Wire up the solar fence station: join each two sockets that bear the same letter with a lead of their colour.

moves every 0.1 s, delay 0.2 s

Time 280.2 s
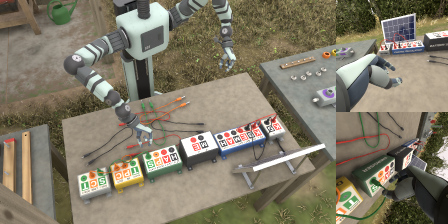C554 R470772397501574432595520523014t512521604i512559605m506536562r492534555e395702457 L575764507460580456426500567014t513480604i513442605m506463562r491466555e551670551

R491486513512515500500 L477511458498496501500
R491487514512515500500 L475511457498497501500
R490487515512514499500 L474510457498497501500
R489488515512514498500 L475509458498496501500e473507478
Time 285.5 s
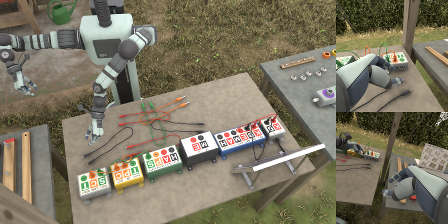C554 R329748457554584498495500400014t512521604i513558605m506536562r492534555e292737536 L398775402440571463447500585014t513480604i513442605m506463562r491466555e454695471

hold
hold
hold
hold
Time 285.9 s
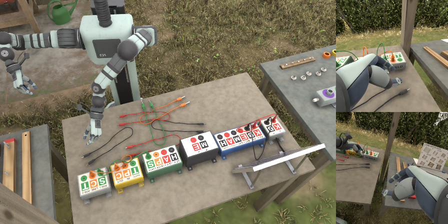C554 R331747457554584498495500400014t512521604i513558605m506536562r492534555e292737536 L400775402440571463447500585014t513480604i513442605m506463562r491466555e454695471

hold
hold
L502516502e503517492
L501534503e503531487
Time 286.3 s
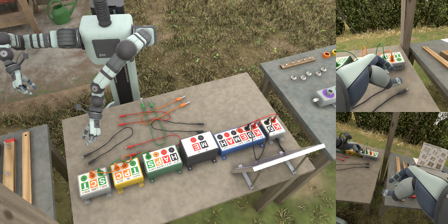C554 R330748457554584497495500400014t512521604i513558605m506536562r492534555e292737536 L399775402440571463447500585014t513480604i513442605m506463562r491466555e454695471

L501545503e502540486
L500546502e501542488
L499539501e498537492
L499529500e498529496
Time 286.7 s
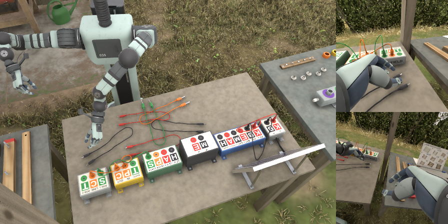C554 R330748457554584498495500400014t512521604i513558605m506536562r492534555e292737536 L399790403440571463447500585014t513480604i513442605m506463562r491466555e455710466

L499516501
hold
hold
hold
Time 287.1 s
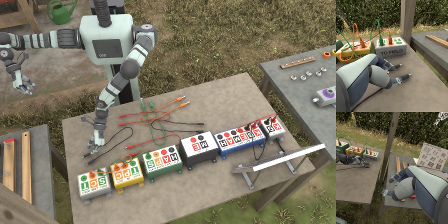C554 R330748457554584497495500400014t512521604i513558605m506536562r492534555e292738536 L398801402440571463447500585014t513480604i513442605m506463562r491466555e455718464

hold
hold
L501500500
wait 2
L501499501
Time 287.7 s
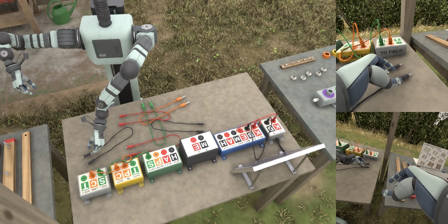C554 R330747457554584497495500400014t512521604i513558605m506536562r492534555e292738536 L398801402440571463447500585014t513480604i513442605m506463562r491466555e455718464

hold
L501500500t500502500i500498500
L498504499500501500500
L494508497e497514499
L493509496499501500500e499517500
L495509497e499516501
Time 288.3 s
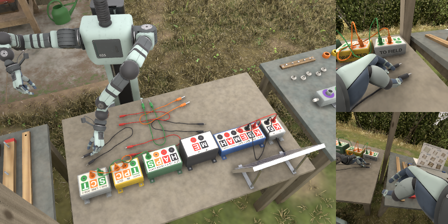C554 R330747457554584497495500400014t512521604i513558605m506536562r492534555e292738536 L396803401440571463448500585017t513481604i513440605m506463562r491466555e454720464

L496508498500501500500e498513500
L496507499e495510500
L498506499e498510500
L499506500
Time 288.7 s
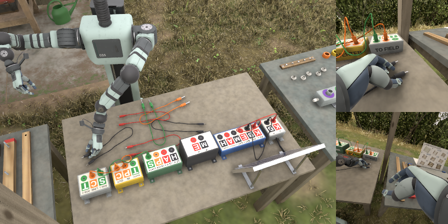C554 R330748457554584497495500400014t512521604i513558605m506536562r492534555e292738536 L394807400439571464449500586017t513481604i513440605m506463562r491466555e453726464

L500503500
R501500501
Lt498500500i499499500
hold
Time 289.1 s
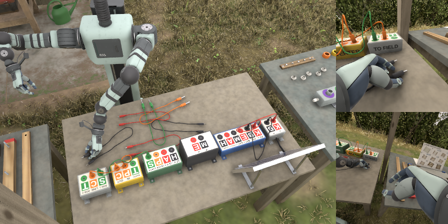C554 R330747457554584497495500400014t512521604i513558605m506536562r492534555e292738536 L394808399439571464449500586017t514482604i513440605m506463562r491466555e453728464

Lt498498500i499501500
L500502504500497500500t499495500i500504500
L499501506500494500500e498511502
Lt499495500i500505500
Lt499496500i500505500
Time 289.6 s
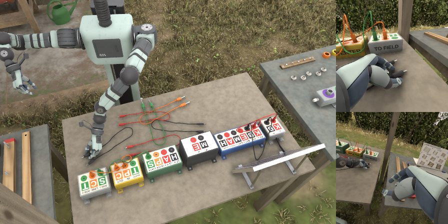C554 R330748457554584497495500400014t512521604i513558605m506536562r492534555e292737536 L393808400441570461445501584013t514478604i513442605m506463562r491466555e453729464

Lt499496500i500505500
Lt499496500i500506500
Lt499495500i500506500
L500501502500500500500t498495500i500507500
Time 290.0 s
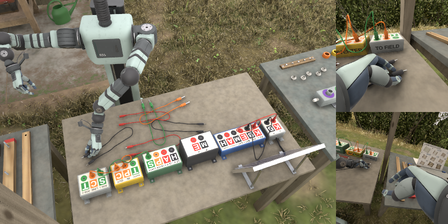C554 R330748457554584497495500400014t512521604i513558605m506536562r492534555e292737536 L393808400441570460444501583007t514475605i513446606m506463562r491466555e453730464

Lt499495500i501508500
Lt499498499i500504498
Lt500492497i502510496m500500499r500500499
Lt500486494i502516493m500500497r500500497
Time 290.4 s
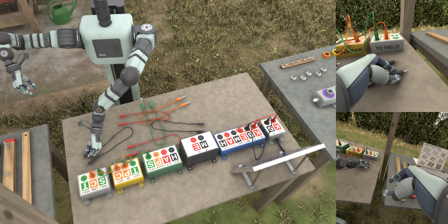C554 R330748457554584497495500400014t512521604i513558605m506536562r492534555e292737536 L393808400441570460444501583002t514472605i513450607m506463562r491466555e453730464

L501499502t501482493i503518492
L501496502m500500497e503500499
L501494501t501486495i503515494m500500497r500500498e503499499
L501493501t500491497i502510497r500500498e501498500
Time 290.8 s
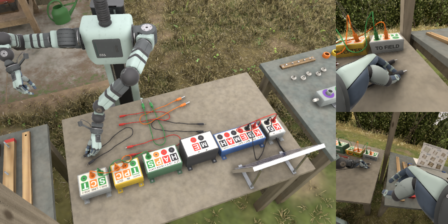C554 R329748457554584497495500400014t512521604i513558605m506536562r492534555e292737536 L393807400441570460444501583001t514471604i513452605m506463559r491466552e454730464

Lt500492498i501508498m500500497r500500498e500499500
Lr500500498
L501498501i501509497m500500498r500499498
Lm500500498
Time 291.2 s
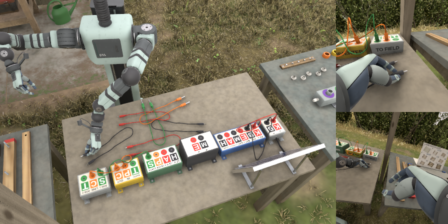C554 R330748457554584497495500400014t512521604i513558605m506536562r492534555e292737536 L393806400441570460444501583002t513471604i513451606m506463556r491466550e455729464

L501497501t501490497i502510496r500499499
L501490501t501488496i501512496m500499498r500499499
L501480501i501512496
L503467502499501502500r500499499
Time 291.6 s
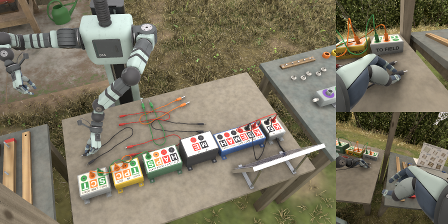C554 R330748457554584497495500400014t512521604i513558605m506536562r492534555e292737536 L393804400441571460444501583002t513472605i514451606m506463554r491465548e455728464

L505457503497503504500r500499499
L508451504495506507500
L511449506495508510500
L512449507494510512500
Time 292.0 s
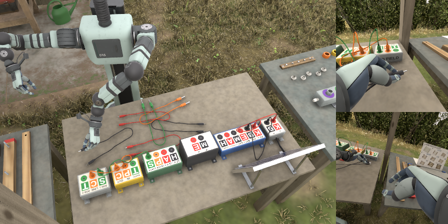C554 R330748457554584497495500400014t512521604i513558605m506536562r492534555e292737536 L394787401436566460448501585002t513471604i513451606m506462553r491464547e463715463

L512450507494510513500t502485495i503515494
L513450507494510513500t502483494i503517493
L513450507495510513500t502481492i503519491
L512450507495510513500t502483494i503517493
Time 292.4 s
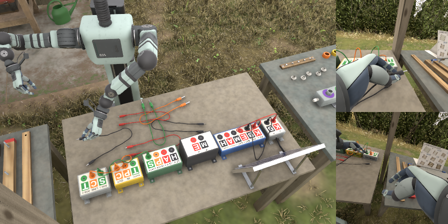C554 R330748457554584497495500400014t512521604i513558605m506536562r492534555e292737536 L399765404420549466461501592001t513471604i513452606m506462553r491464547e480701467

L512450506496510513500t502485495i502514494
L512450506496509512500t503484494i499517493
L512450506497509512500t504488496i499512495
L511449506498509512500i500511496
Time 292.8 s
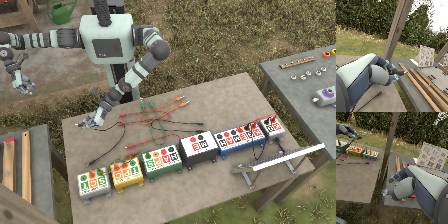C554 R330748457554584497495500400014t512521604i513558605m506536562r492534555e292738536 L404743407408532475474501597001t512471604i515452606m506462553r491464547e494694473

L512449506498508511500e525496515
L512450506498508511500
L511450506498508511500
L510449506499507511500
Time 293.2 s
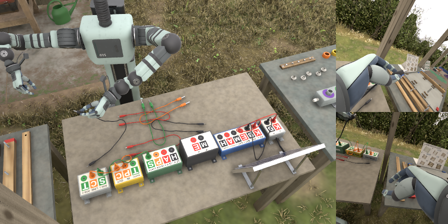C554 R330748457554584498495500400014t512521604i513558605m506536562r492534555e292738536 L408721410402515487486500599002t515471604i514451606m506462553r491464547e505691480

L509450505499507510500
L509449505499507510500
L508449504499507510500
L507449503500507509500
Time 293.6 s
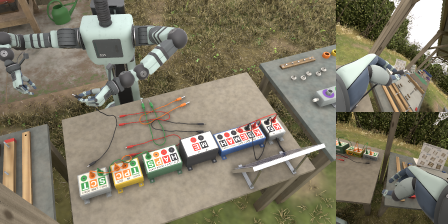C554 R330748457554584497495500400014t512521604i513558605m506536562r492534555e292738536 L412699412400500497497500600001t515471604i514451606m506462553r491464547e510689486

L506449503500506509500i501513495
L504448502500506509500t501488496i501512495
L503448501501506509500t501487496i502513495
L502448501501506508500
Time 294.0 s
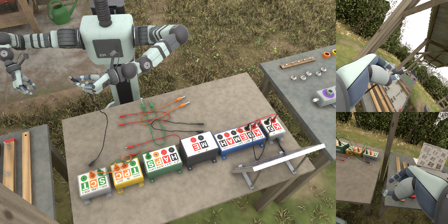C554 R330748457554584497495500400014t512521604i513558605m506536562r492534555e292738536 L414676413401487507507500600001t515471604i513451606m506462553r491464547e510686488

L502449501501505508500t501484494i503515494
L501453501500504507500t501487495i502513495
L501459501500504506500t501485494i502516494
L501468501501504505500t501488496i502513495
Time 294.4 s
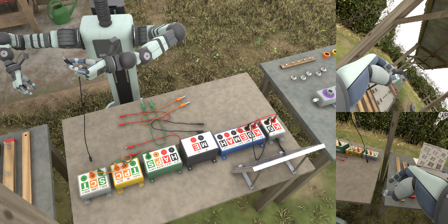C554 R330748457554584497495500400014t512521604i513558605m506536562r492534555e292738536 L414655413404476514515500599001t515471604i514451606m506462553r491464547e506683487

L502477501501502504500t501485495i503516494
L502488501t501483493i503518492
L502495502500500501500t500489496i501512495
hold
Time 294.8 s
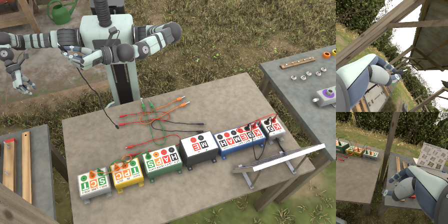C554 R330748457554584497495500400014t512521604i513558605m506536562r492534555e292738536 L414644413406470518518500598001t515471604i515451606m506462553r491464547e503682486

hold
L501500501i502512496
hold
hold
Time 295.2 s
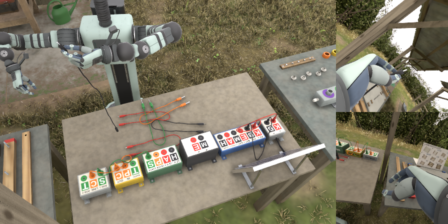C554 R330748457554584497495500400014t512521604i513558605m506536562r492534555e292738536 L414644413406470518519500598001t514471604i513451605m506462553r491464547e503682486

L501500502
hold
hold
hold
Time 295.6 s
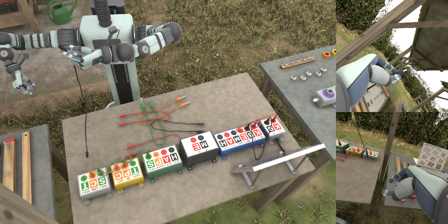C554 R330748457554584497495500400014t512521604i513558605m506536562r492534555e292738536 L414645413406470518519500598001t514471604i513451606m506462553r491464547e503682486

hold
hold
hold
hold
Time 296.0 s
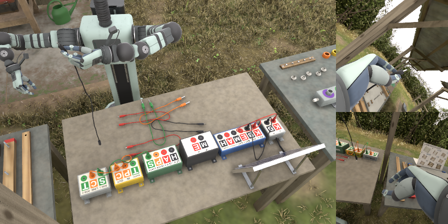C554 R330748457554584497495500400014t512521604i513558605m506536562r492534555e292738536 L414645413406470518519500598001t514471604i513451606m506462553r491464547e503682486

hold
hold
hold
hold
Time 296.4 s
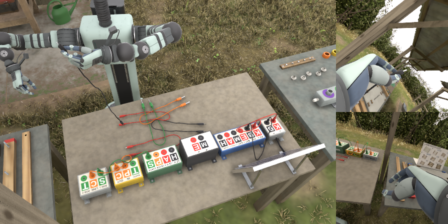C554 R330748457554584497495500400014t512521604i513558605m506536562r492534555e292738536 L414645413406470518519500598001t514471604i513451606m506462553r491464547e503682486

hold
hold
hold
hold
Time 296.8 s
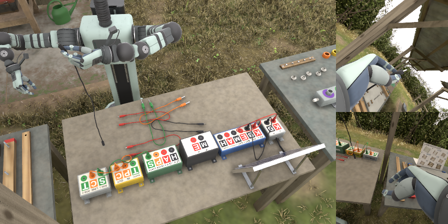C554 R330748457554584497495500400014t512521604i513558605m506536562r492534555e292738536 L414644413406470518519500598001t514471604i513451606m506462553r491464547e503682486

hold
hold
hold
hold
